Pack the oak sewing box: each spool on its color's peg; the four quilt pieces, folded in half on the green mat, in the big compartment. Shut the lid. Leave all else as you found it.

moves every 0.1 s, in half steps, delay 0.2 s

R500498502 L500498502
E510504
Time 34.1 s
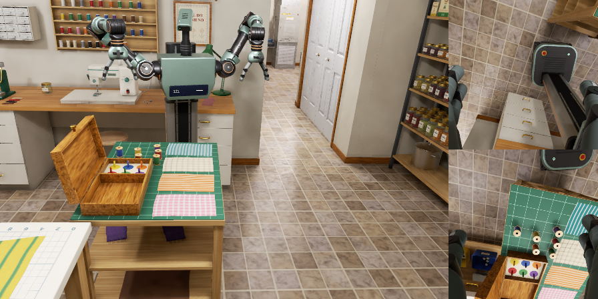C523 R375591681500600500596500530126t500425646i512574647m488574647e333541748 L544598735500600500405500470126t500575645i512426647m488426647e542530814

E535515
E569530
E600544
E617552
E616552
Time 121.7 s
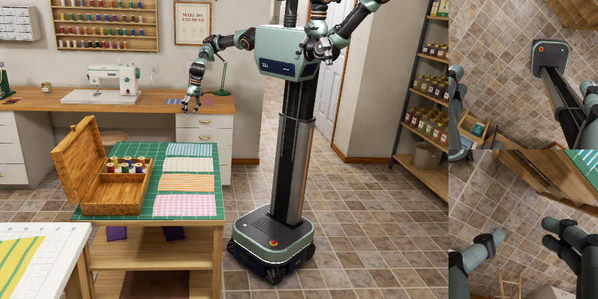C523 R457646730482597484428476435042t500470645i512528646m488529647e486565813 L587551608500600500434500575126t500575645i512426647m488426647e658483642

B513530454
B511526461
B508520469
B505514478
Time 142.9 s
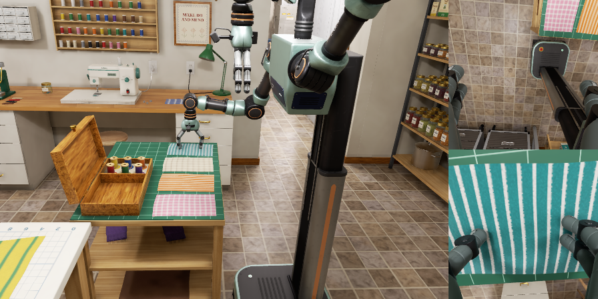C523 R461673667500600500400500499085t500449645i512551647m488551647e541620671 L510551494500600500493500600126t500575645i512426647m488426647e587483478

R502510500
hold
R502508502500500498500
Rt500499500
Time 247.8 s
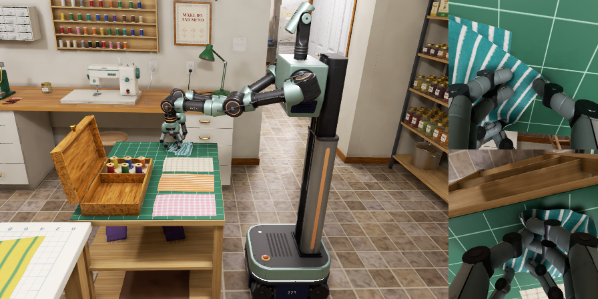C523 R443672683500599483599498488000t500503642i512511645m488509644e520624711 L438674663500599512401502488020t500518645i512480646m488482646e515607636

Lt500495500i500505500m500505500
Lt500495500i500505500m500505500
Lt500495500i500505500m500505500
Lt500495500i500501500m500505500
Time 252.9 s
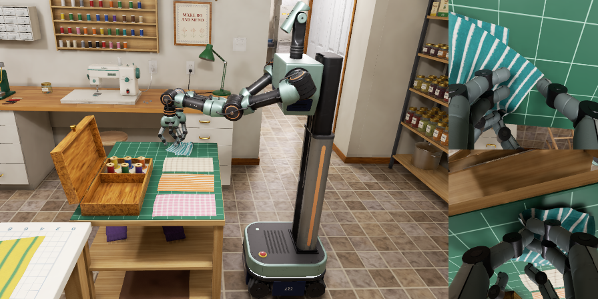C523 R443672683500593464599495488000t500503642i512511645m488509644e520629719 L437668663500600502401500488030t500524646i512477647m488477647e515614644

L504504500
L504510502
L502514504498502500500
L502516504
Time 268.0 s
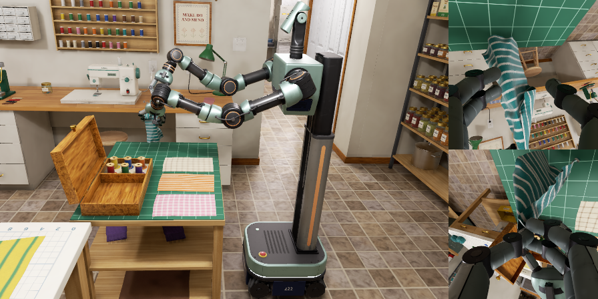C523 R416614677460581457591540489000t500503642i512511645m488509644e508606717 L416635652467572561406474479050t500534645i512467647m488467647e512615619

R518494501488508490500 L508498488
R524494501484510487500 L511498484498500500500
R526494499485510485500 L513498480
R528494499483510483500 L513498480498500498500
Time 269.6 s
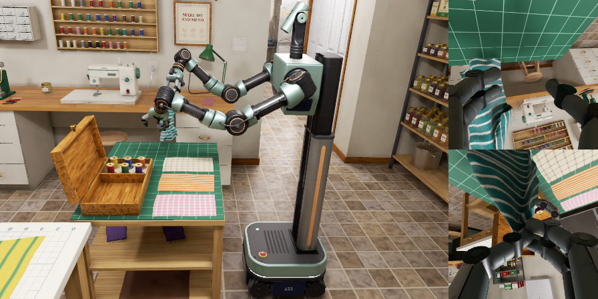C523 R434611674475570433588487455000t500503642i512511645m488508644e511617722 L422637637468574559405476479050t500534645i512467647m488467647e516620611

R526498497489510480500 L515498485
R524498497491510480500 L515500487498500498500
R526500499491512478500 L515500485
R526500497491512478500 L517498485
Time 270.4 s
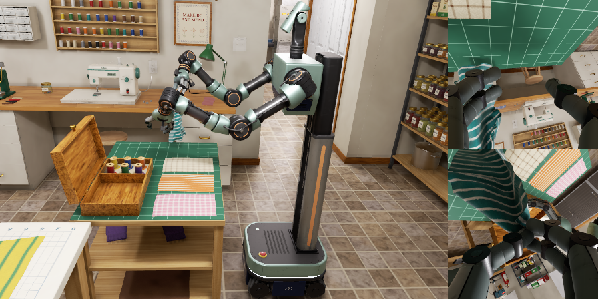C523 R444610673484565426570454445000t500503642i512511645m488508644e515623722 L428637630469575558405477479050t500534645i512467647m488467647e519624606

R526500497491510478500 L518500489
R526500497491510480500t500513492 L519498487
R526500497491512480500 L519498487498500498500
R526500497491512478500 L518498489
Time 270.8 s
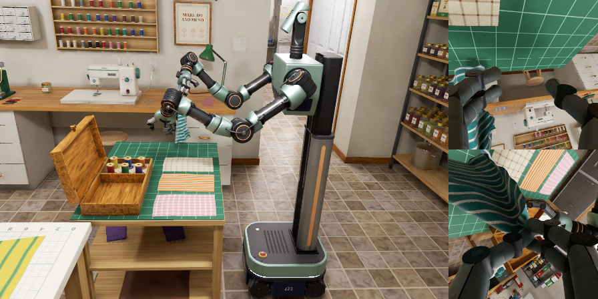C523 R449611672488562423557440443000t500503642i512511645m488508644e516626722 L431638627469576557405478479050t500534645i512467647m488467647e521626604

R524500499491510478500m500490496 L518500489
R524500499491510478500 L518498489
R526500499491512478500 L519498487
R528500497491512478500 L521498487498498498500
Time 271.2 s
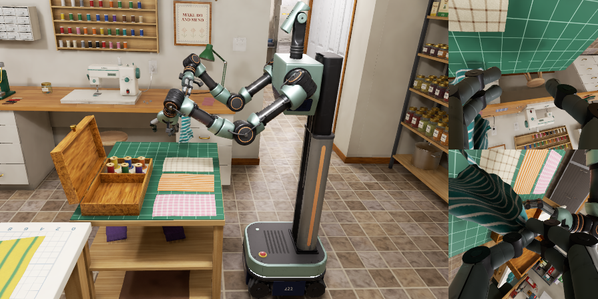C523 R454611671491559419542429444000t500503642i512511645m488507644e519629722 L435638624470577557405478479050t500534645i512467647m488467647e523628601

R526500497491510480500 L520500489
R522500497493510482500t500514492 L516498489
R518498499493508484500 L514500491
R516500499494506488500 L510500494
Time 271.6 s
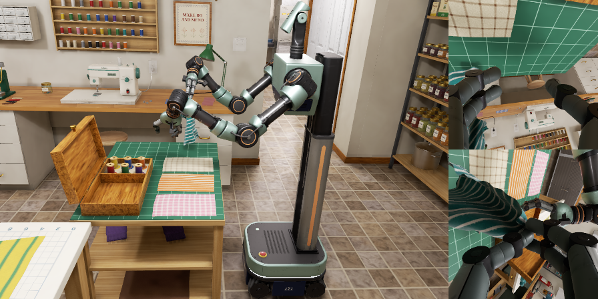C523 R459611670493554416525420446000t500503642i512511645m488507644e522633722 L438638621470578556405479478050t500534645i512467647m488467647e526630599

R510500500496504492500i500486494 L508498498
R506498502m500489495
hold
L502498500
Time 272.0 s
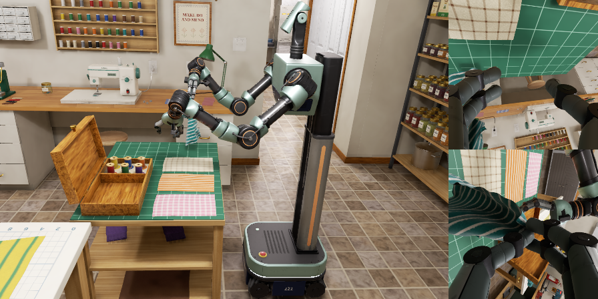C523 R461612670494552415516416447000t500503642i512511645m488508645e524635721 L440638620470578556405479478050t500534645i512467647m488467647e527631597

hold
hold
hold
hold
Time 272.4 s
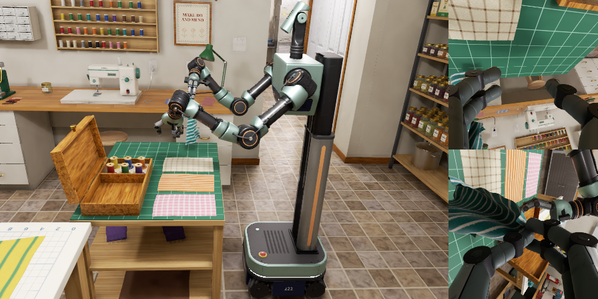C523 R461612670494552415516416447000t500503642i512511645m488508644e524635722 L440638620470578556405479478050t500534645i512467647m488467647e527631597

hold
hold
hold
hold
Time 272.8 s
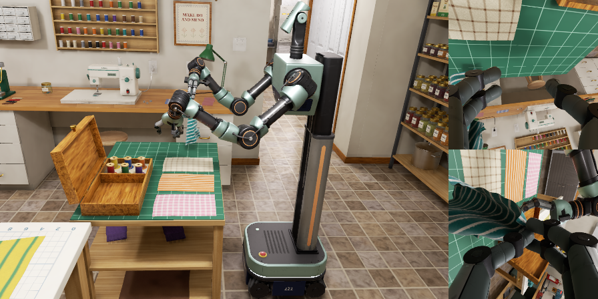C523 R461612670494552415516416447000t500503642i512511645m488508644e524635722 L440638620470578556405479478050t500534645i512467647m488467647e527631597

hold
L504496506502502498500t500493500i500507500m500507500
L506494512504502498500t500497500i500501500m500501500
L507492520508504496500t500493499i500506499m500506499
L511490528512504494500t500497500i500504500m500504500
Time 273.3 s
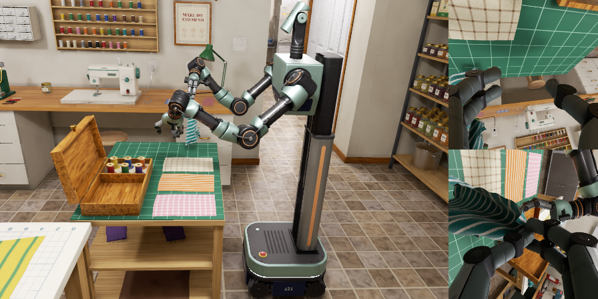C523 R461611670494552415516416447000t500503642i512511645m488508644e524635722 L440638620471577556404480479048t500533645i512468647m488468647e527630597

L515486537516506493500t500495500i500505500m500505500
L516486543518508491500t500496500i500505500m500505500
L516486545520508491500t500499500i500502500m500501500
L514486545520508491500t500491498i500508498m500508498
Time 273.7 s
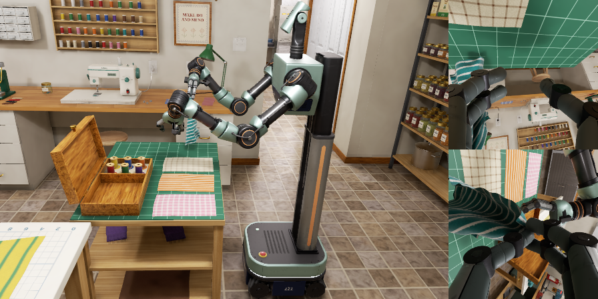C523 R461612670494552415516416447000t500503642i512511645m488508644e524635722 L442636626476574563403485480036t500527645i512474647m488474647e526630598

L514488543520508491500t500498500i500502500m500502500
L514486543518508491500t500495499i500505499m500505499
L514488545518510493500t500502501i500498501m500498501
L512490545518512493500
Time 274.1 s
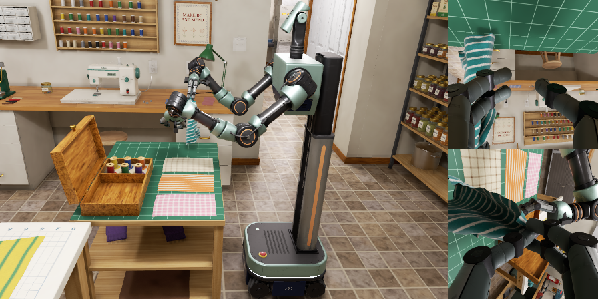C523 R461612670494552415516416447000t500503642i512511645m488508644e524635722 L445634635485565575401495484024t500521644i512480646m488480646e525630601

L510492546516514493500m500498501
L508492546514516493500i500499500
L508492548514516493500
L506494546514516493500
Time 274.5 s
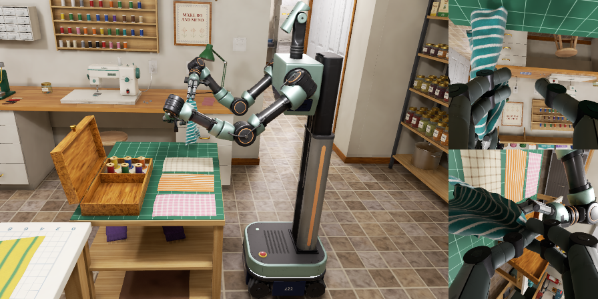C523 R461611670494552415516416447000t500503642i512511645m488508644e524635722 L447632644495555583400502492027t500522645i512478647m488478647e524630605

L506494540514514495500
L507496534512512496500
L507496526508508496500
L503496516504506498500
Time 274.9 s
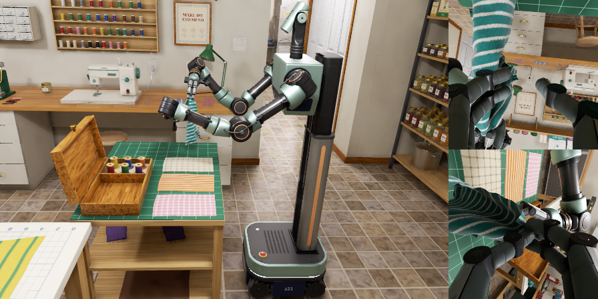C523 R461612670494552415516416447000t500503642i512511645m488508644e524635722 L448631654508546588400508505028t500523645i512478647m488478647e520627610

hold
L504498504
hold
hold
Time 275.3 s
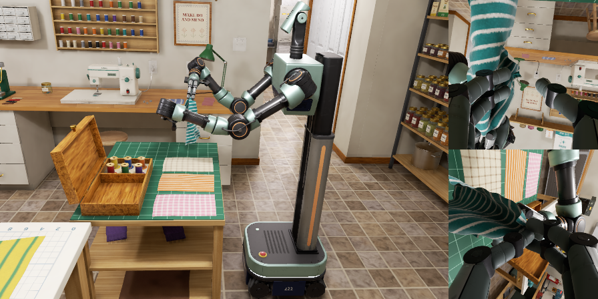C523 R461611670494552415516416447000t500503642i512511645m488508644e524635722 L449630658513542590401509510028t500523645i512478647m488478647e519625612

L502498502
L504498506
L506500510
L507500514
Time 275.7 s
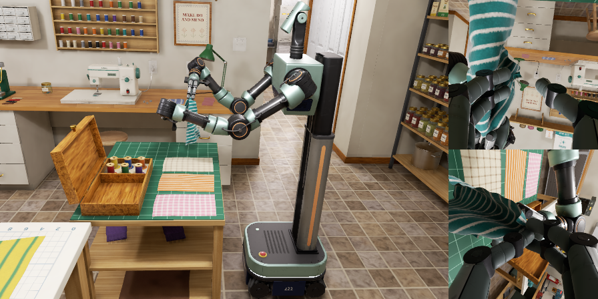C523 R461611670494552415516416447000t500503642i512511645m488508644e524635722 L449630658513542590401509510028t500523645i512478647m488478647e519626613

L509500518
L509500522
L509502522
L509500522
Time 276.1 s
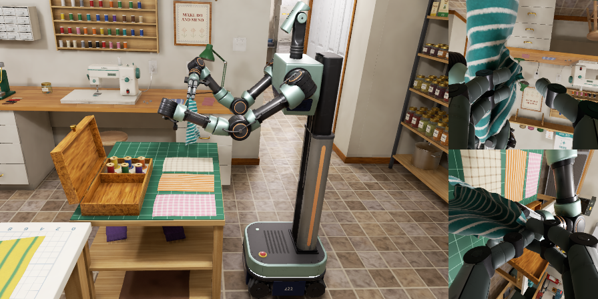C523 R461612670494552415516416447000t500503642i512511645m488508644e524635722 L450631661513542590401509510028t500523645i512478647m488478647e520627614

L509500522
L509500522
L507500522
L507500522
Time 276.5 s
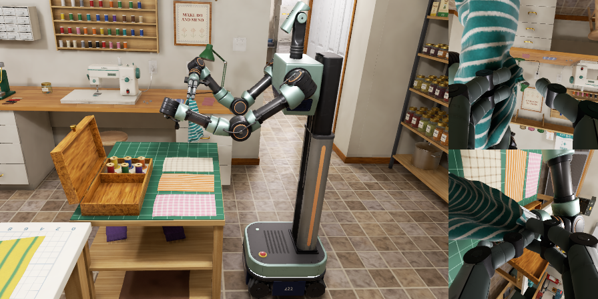C523 R461612670494552415516416447000t500503642i512511645m488508644e524635722 L452631666513542590401509510028t500523645i512478647m488478647e521629617

L507498522
L505498518
L504498512
L504500508
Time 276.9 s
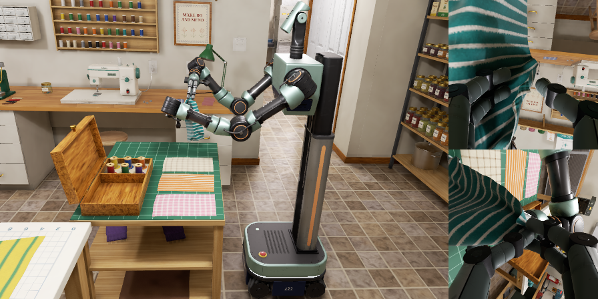C523 R461612670494552415516416447000t500503642i512511645m488508644e524635722 L452632670513542590401509510028t500523645i512478647m488478647e521630620

hold
hold
hold
hold
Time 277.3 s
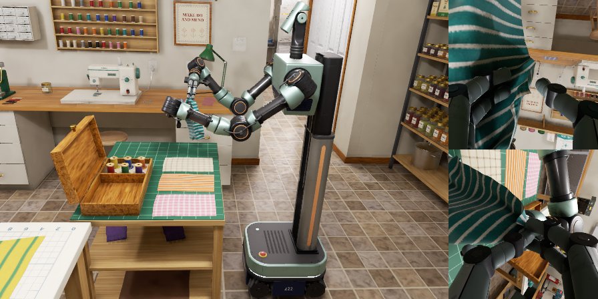C523 R461612670494552415516416448000t500503642i512511645m488508644e524635722 L453632672513542590401509510028t500523645i512478647m488478647e522631621

hold
hold
hold
hold
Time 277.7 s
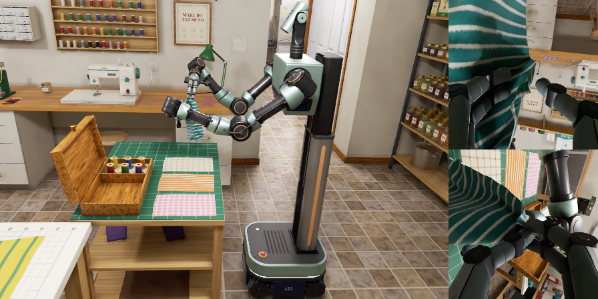C523 R461611670494552415516416448000t500503642i512511645m488508644e524635722 L453632672513542590401509510028t500523645i512478647m488478647e522631621

hold
hold
hold
hold
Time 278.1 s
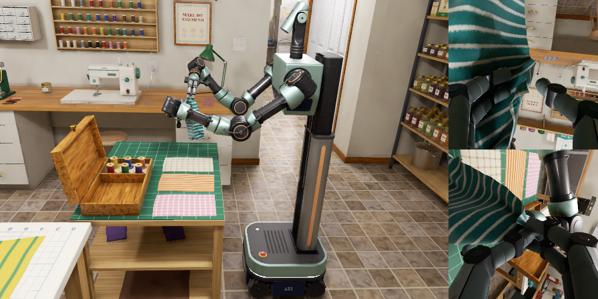C523 R461612670494552415516416448000t500503642i512511645m488508644e524635722 L453632672513542590401509510028t500523645i512478647m488478647e522631621

hold
hold
hold
hold
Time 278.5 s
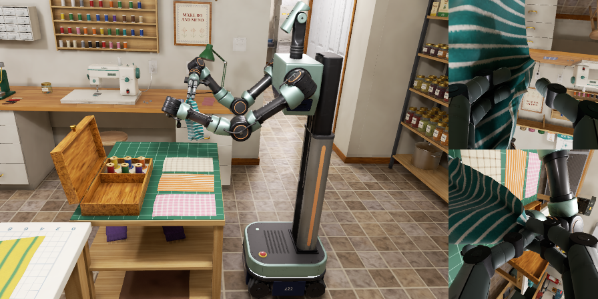C523 R461612670494552415516416448000t500503642i512511645m488508644e524635722 L453632672513542590401509510028t500523645i512478647m488478647e522631621

L502494502t500497500i500503500m500504500
L502490502t500495500i500505500m500506500
L502492502
L502496502t500495500i500505500m500506500
Lt500495500i500505500m500506500
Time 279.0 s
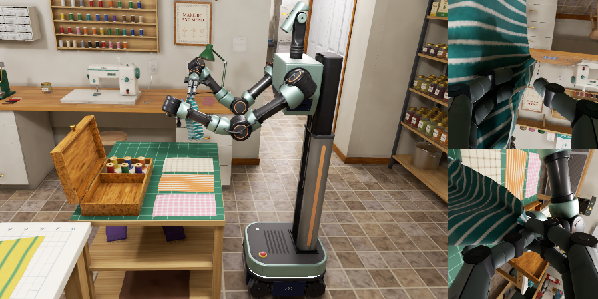C523 R461611670494552415516416448000t500503642i512511645m488508644e524635722 L452631672513542590401509510021t500519645i512481647m488482647e521630621

Li500505500m500506500
Lt500495500i500505500m500506500
Lt500495500i500505500m500506500
Li500505500m500506500
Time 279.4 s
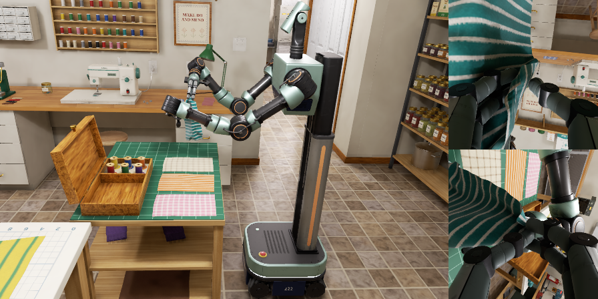C523 R461612670494552415516416448000t500503642i512511645m488508644e524635722 L452631672513542590401509510010t500514645i512487647m488488647e521630622

Lt500495500i500505500m500506500
Lt500495500i500505500m500506499
Li500505500m500506499
Lt500495500i500505500
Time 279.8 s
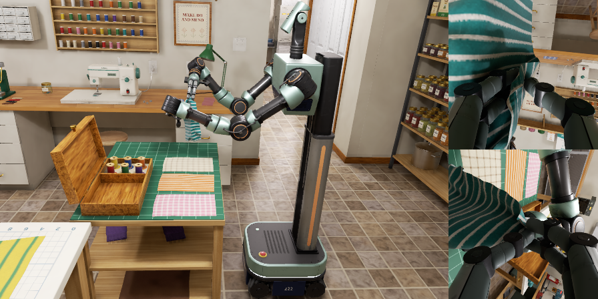C523 R461612670494552415516416448000t500503642i512511645m488508644e524635722 L452631672513542590401509510000t500508645i512492647m488495647e521630622

Lt500494500i500506500
Lt500498499i500502499m500503499
Lt500492496i500507497m500508497
Lt500487494i500511495m500512495
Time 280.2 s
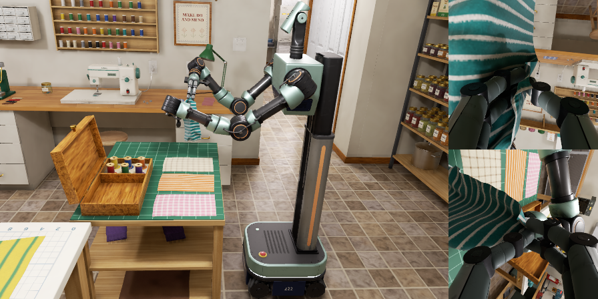C523 R461612670494552415516416448000t500503642i512511645m488508644e524635722 L452631672513542590401509510000t500507647i512495648m488495648e521630622

Lt500484492i500513494m500514494
hold
hold
hold
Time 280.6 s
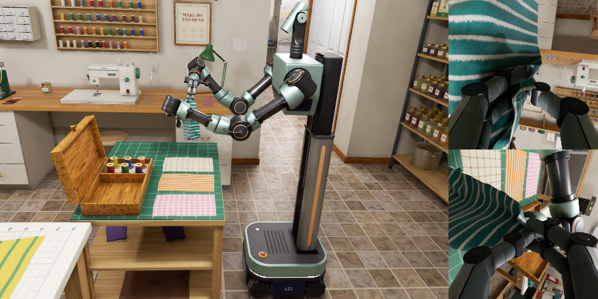C523 R461612670494552415516416448000t500503642i512511645m488508644e524635722 L452631672513542590401509510000t500506646i512496647m488497648e521630622

hold
hold
hold
hold
hold
